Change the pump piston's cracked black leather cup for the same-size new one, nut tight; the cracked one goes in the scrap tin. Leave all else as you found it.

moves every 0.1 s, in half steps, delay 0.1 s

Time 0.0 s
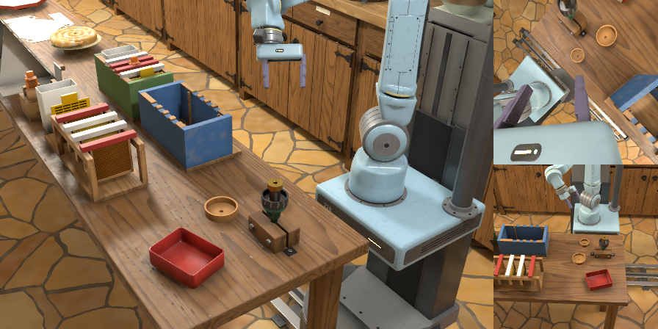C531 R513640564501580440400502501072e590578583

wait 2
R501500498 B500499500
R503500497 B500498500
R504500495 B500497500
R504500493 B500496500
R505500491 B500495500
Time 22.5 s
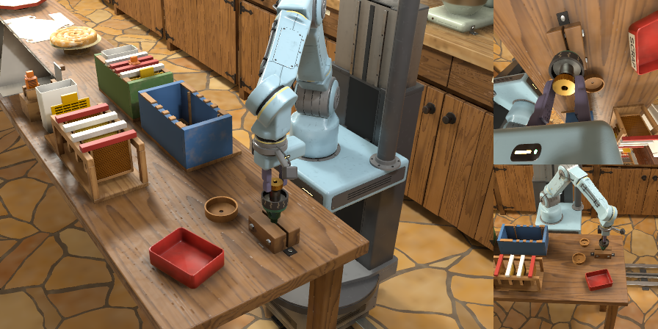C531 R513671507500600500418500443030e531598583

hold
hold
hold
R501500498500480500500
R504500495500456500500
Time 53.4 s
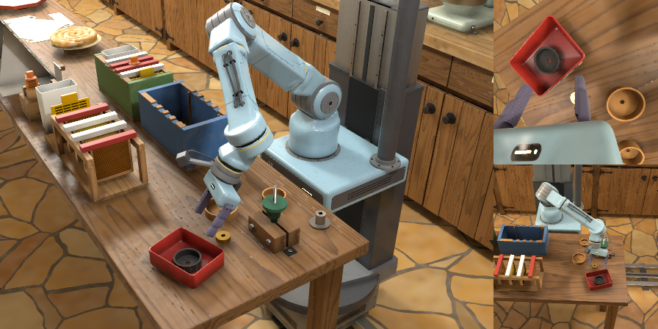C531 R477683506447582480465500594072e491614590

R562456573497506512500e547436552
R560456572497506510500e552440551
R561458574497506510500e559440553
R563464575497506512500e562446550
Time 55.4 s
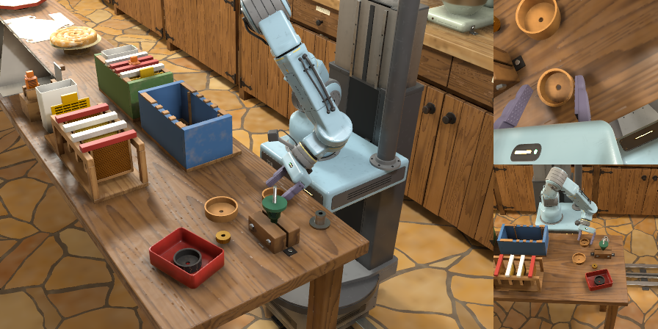C531 R514701551427566483477500597072e511601588

R503510488500500500460
R503504490500500500460
R502500494500500500460
R501500498500500500460
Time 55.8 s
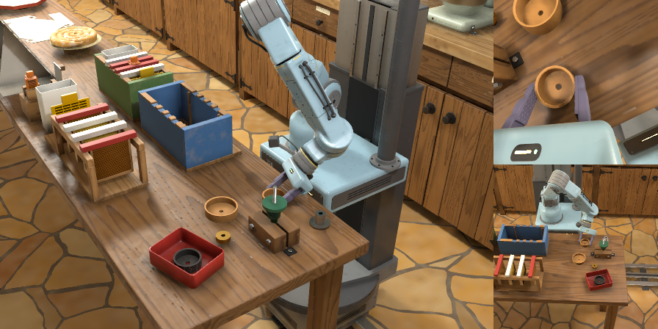C531 R515703549427566483477500597057e511604585

R500500500500500500490
R500500500500500500490
R500500500500500500490
R500500500500500500490
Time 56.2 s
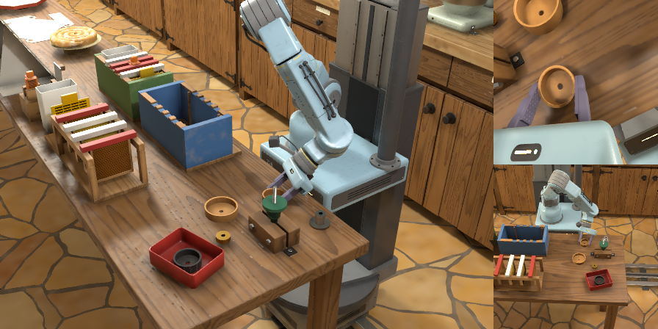C531 R515703549427566483477500597052e511604585

R500500500500500500490
hold
hold
R499476496500498500500e499484525
R498448487500496500500e507466548
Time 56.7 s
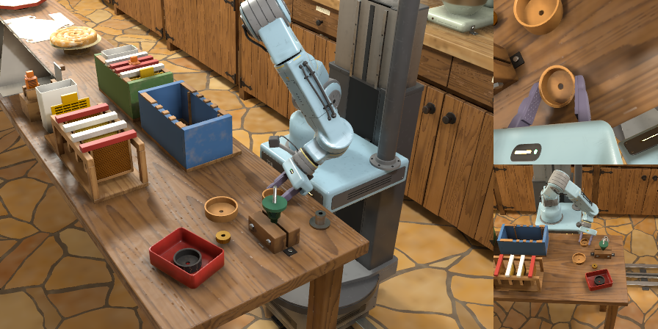C531 R515702549427566483477500597051e511604584

R495424474498490499500e518450568
R494410458498484499500e525446576
R493402454500482500500e531450578
R494402450500480500500e532460570
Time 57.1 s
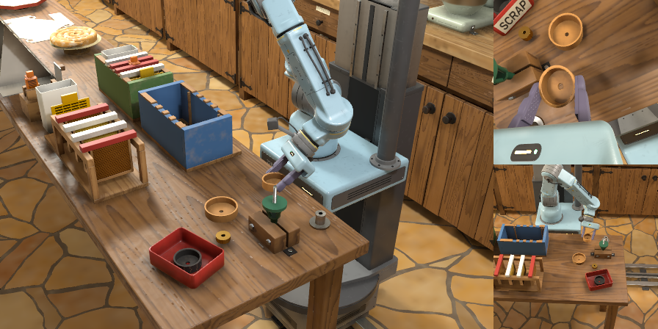C531 R514685542429566476468500595051e514595598

R493412439500478500500
R490422428500474500500
R490448416500468500500
R489472409498466499500
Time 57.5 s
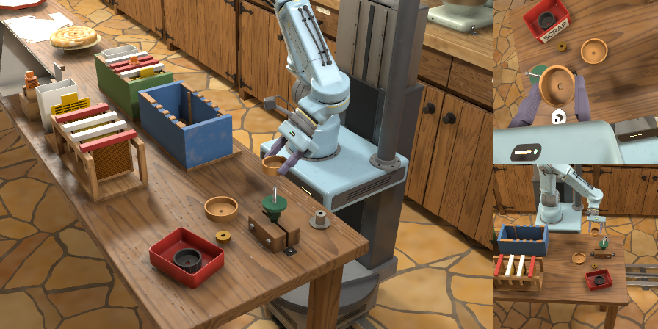C531 R512667528434566464452500588051e519588609

R490494420498470499500e460526474
R494504442500476500500e464524475
R497506468
hold
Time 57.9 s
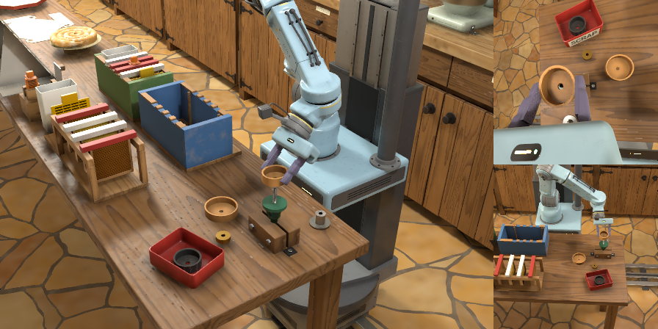C531 R511665513443566452435500576051e512592605

hold
hold
R500508500500498500500
R502516501
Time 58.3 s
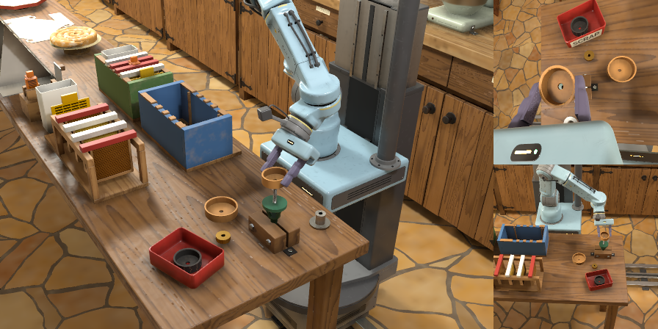C531 R511666513443566451435500576051e511593604

R502522501
R500524500
R500536500
R500546500
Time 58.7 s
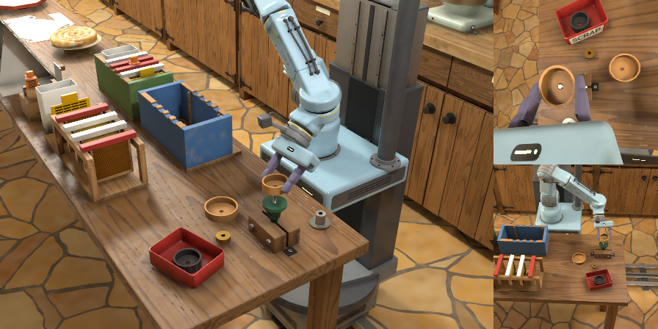C531 R511671513443566451435500576051e510594602

R500544500
R499532502e485516481
R502518501e490510491
R500506500e497506497
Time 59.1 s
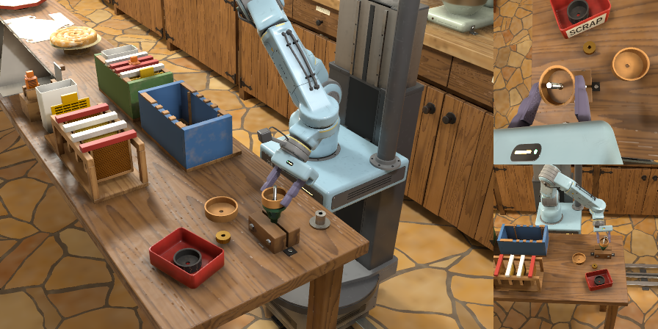C531 R511679513443566451435500576051e508598597

hold
hold
R497502503500500500515
R494502505500500500521
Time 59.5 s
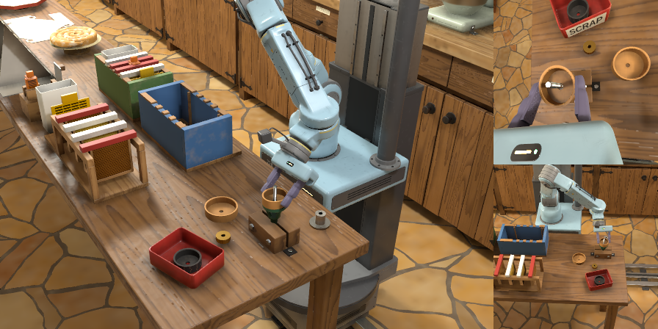C531 R511679513443566451435500576051e507598597

hold
hold
hold
R500496500
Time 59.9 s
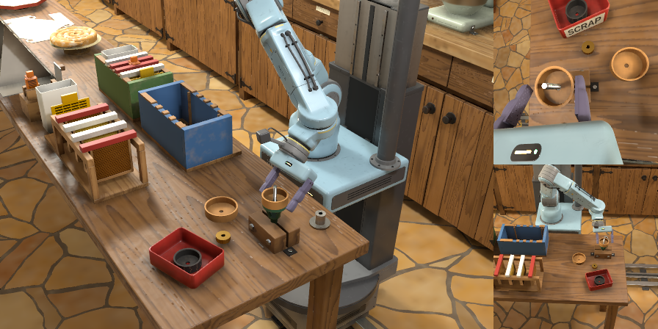C531 R510679514443566451435500576072e507598597

R498476501
R497454503
R501448504
R507458504500498500466
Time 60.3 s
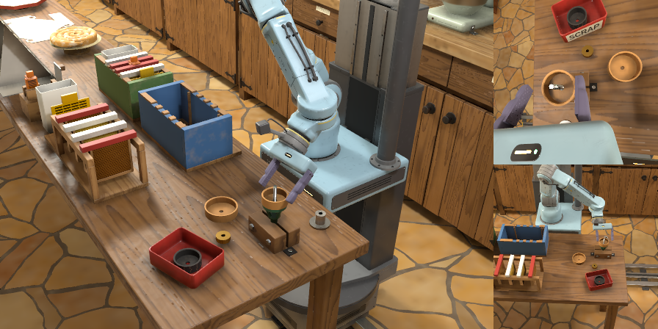C531 R510673514443566451435500576072e509596601

R525492507500496500500e507492506
R547530512498492499500e501506484
R566556515499488502500e503512468
R577568521499484502500e507518454
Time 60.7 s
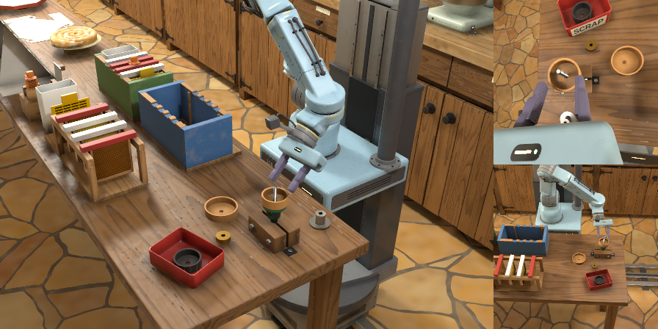C531 R517674516445566448431501573039e511594602

R581572522500484500500e510522445
R581570522500484500500e512528439
R568558518500488500500
R547542512500492500500
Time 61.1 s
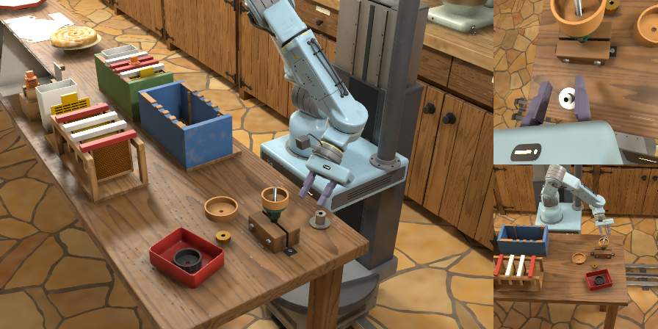C531 R534688521451565442423500564038e513598591

R525522507
R508506502500498500500
hold
hold
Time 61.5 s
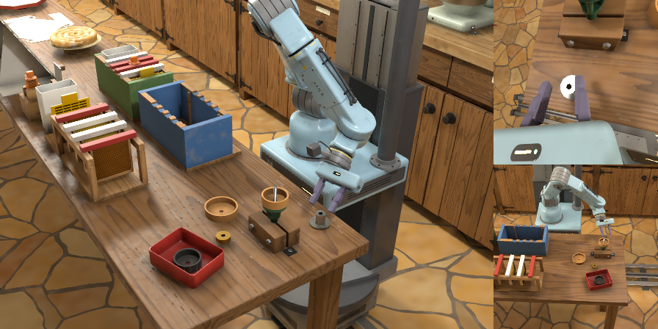C531 R539692522453565440421500562038e515601585

R500516500
R500532500
R503534497
R506524495500500500462
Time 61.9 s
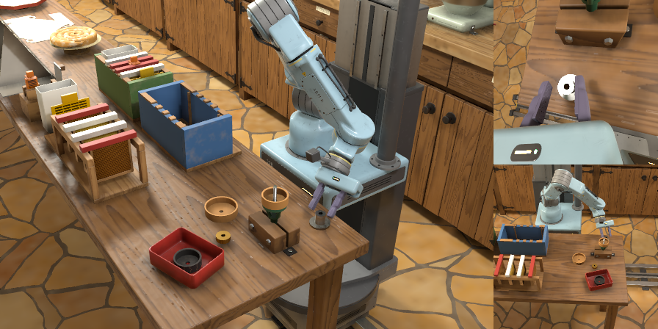C531 R539697522453565440421500562038e515603582

R506512495
R502504499
hold
hold
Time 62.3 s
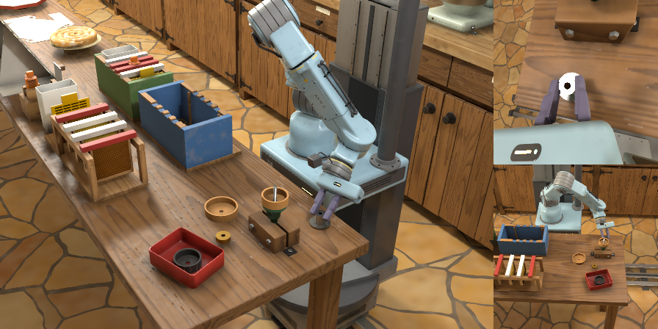C531 R540699521453565440422500562023e515606579

hold
hold
R496478499
R493454496500502500500e497474537
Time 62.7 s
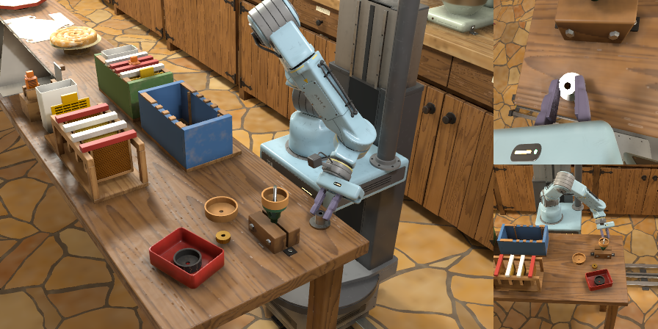C531 R540699521453565440421500562023e515606579

R481430492498504499500e496462557
R470416487500506500500e500456569
R466404488500508500500e507454575
R467404486500508500500
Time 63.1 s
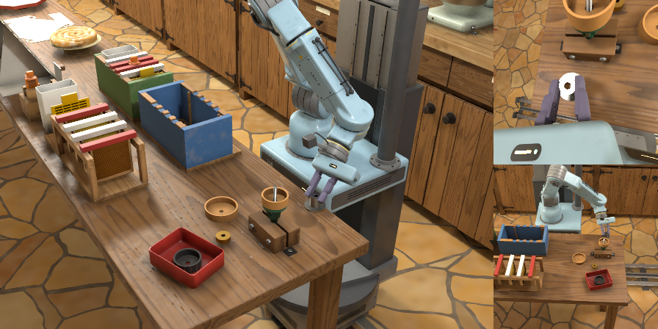C531 R535683520451565442424500565023e515598590

R461410482500508500500
R454418480500508500500
R437440473498512501500e493492525
R426464470498516501500e479508502
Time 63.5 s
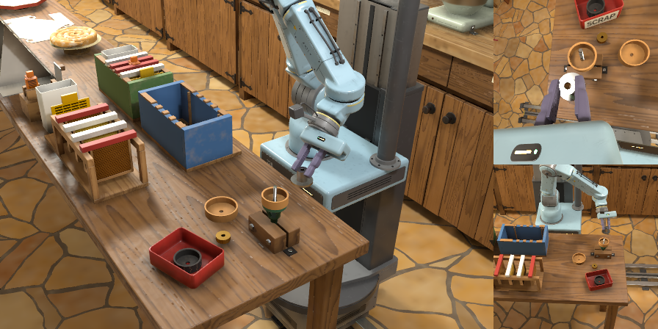C531 R526664516447565445428500569023e518590604

R431488471500514500500
R451502481500510500500
R476504491
R493502496
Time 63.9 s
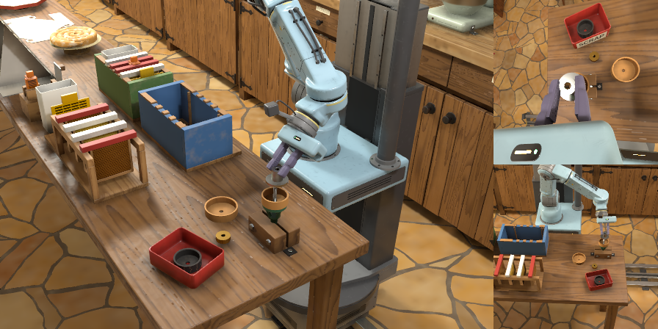C531 R513662510442565450435500576023e513593603

hold
hold
R500506500
R502514501
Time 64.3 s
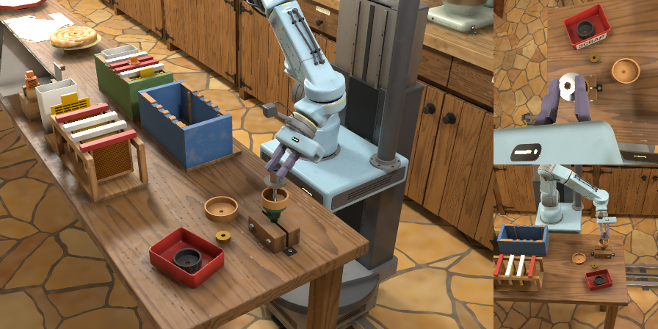C531 R513662510442565450435500576023e513593603

R502518501
R501522502
R499532502
R500542500
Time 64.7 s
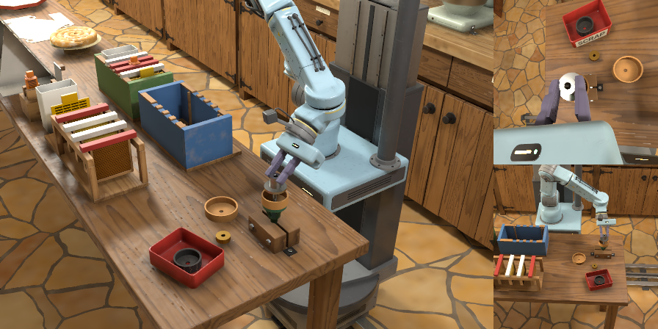C531 R513667510442565450435500576023e512594601

R501540498e485518475
R500528500e487516481
R502514501
R502504501
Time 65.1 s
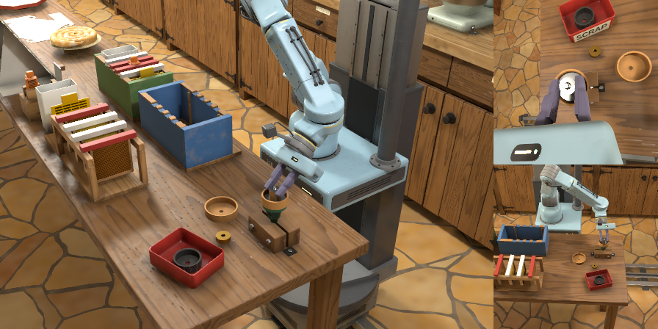C531 R513674510442565450435500576023e510597596

hold
hold
R500502500500500500515
hold
hold
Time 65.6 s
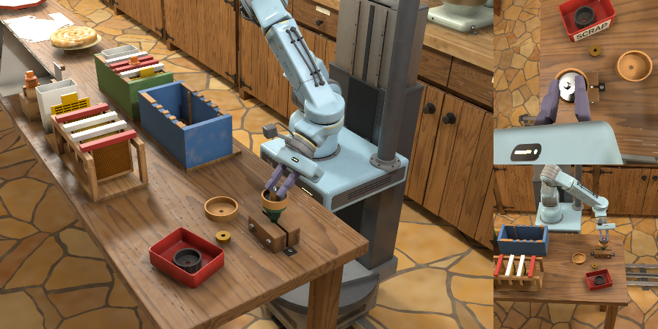C531 R513674510442565450435500576026e510597596

hold
hold
hold
R498490501
R495474503
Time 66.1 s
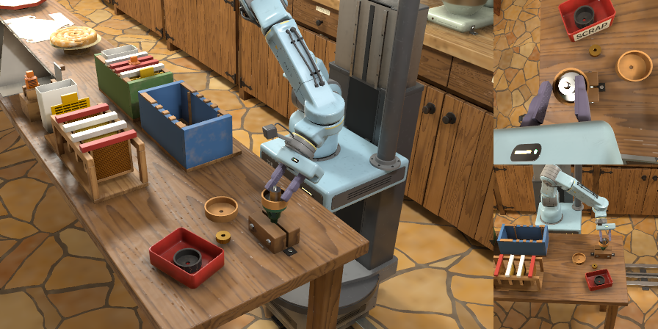C531 R513674510442565450435500576038e509598596

R491468503504504495504
R483478501510508488500
R473494500516510482500
R469506499517512478500
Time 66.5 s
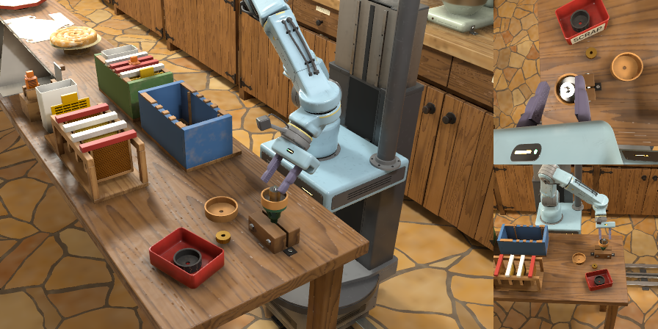C531 R511669511444568454437500578042e510596600

R466514501518514474500
R467516499518514474500e460528488
R467520499516516473500e456532485
R467526499516516473500
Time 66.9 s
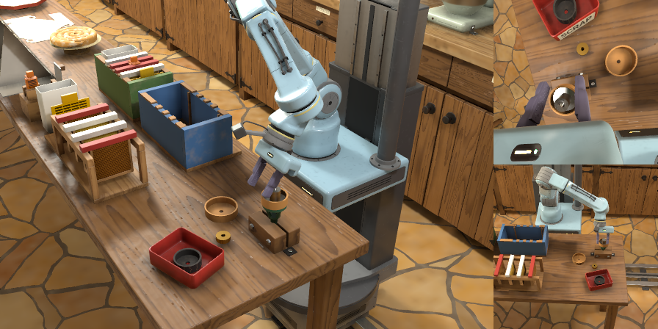C531 R503672510455585471446500584042e503600599

R469532499516514473500
R467540499514514473500
R467548499515514471500
R469554499512514472500
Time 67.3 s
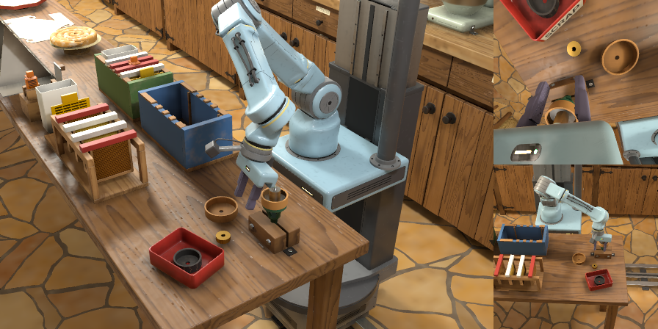C531 R496680510471595485456500590042e494608595

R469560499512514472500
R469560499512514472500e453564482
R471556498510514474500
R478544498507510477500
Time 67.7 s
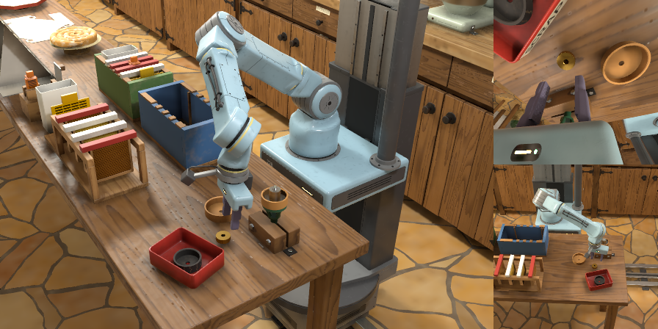C531 R489692510491600497465500594042e485620590

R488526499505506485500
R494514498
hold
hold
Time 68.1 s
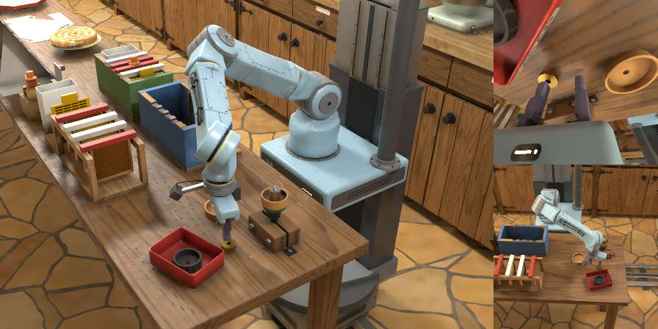C531 R487697509500600500469500595042e480627589

hold
R511498476500496500500
R522498452500492500500
R527500443500492500500
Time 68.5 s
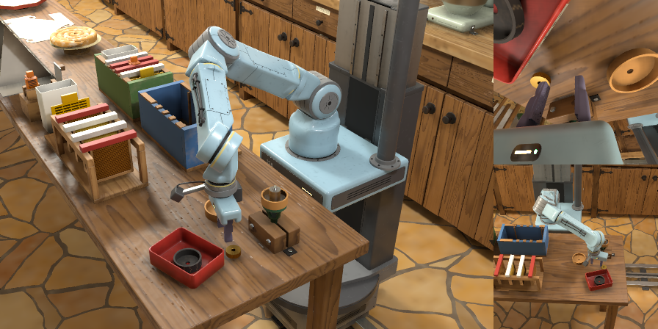C531 R488697506500600500467500594042e481628587

R521500450499492502500
R511500470
R505500489
hold
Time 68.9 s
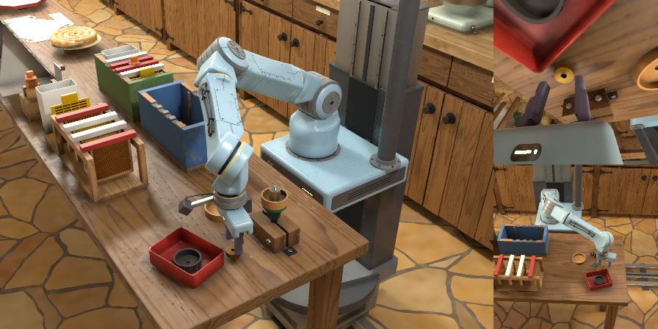C531 R492697497500600500463500593042e486631578

hold
R498516499
R498532499
R501536498501500498500e487524494
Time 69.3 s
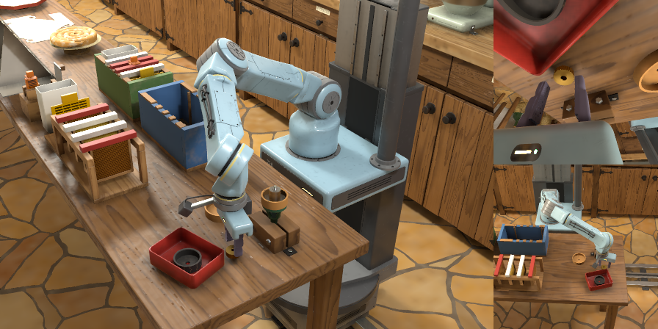C531 R492699497499600500463500593042e486631577

R503526497501500498460
R501514496500500500460
R501504496500500500460
hold
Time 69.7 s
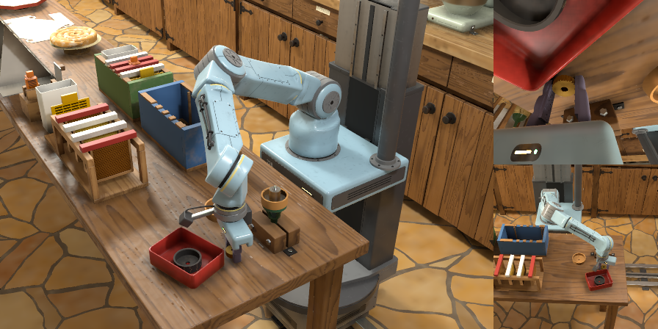C531 R492704497500600500463500593031e484635576

hold
hold
R501478502499498502500
R507452506500492500500
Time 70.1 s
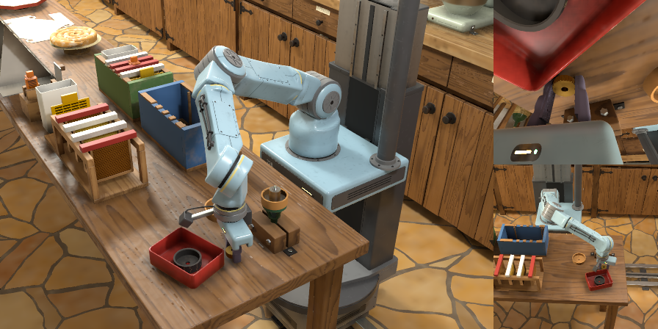C531 R492704496500600500463500593031e484635576

R516426511500484500500
R523412515500476500500
R530404519500470500500e520450525
R529406521500470500500
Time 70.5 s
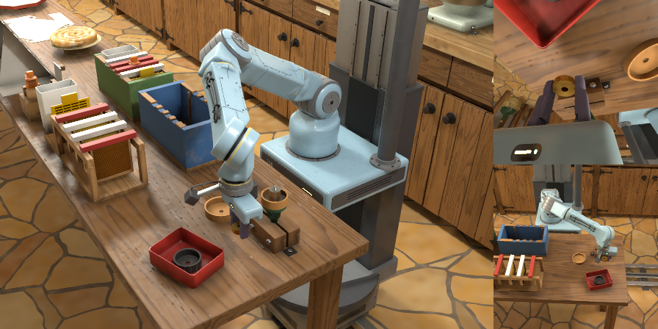C531 R496687499500600500450500587031e488627579

R529420521501468498500
R533432522501466498500
R531452522500466500500
R531466522500466500500
